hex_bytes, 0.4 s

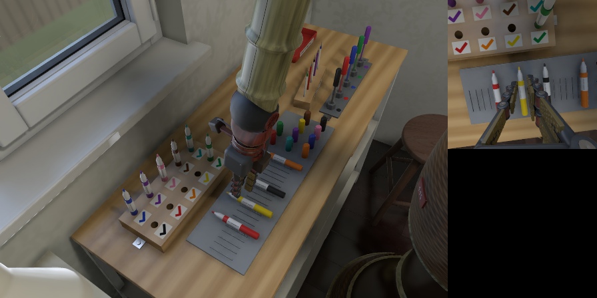R -1 690 479, -10 99 11, 62 -2 79, 19. Camera 755, -4 76 65, 100 6 0

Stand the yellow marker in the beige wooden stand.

7AD80284483C6DA75ADA6
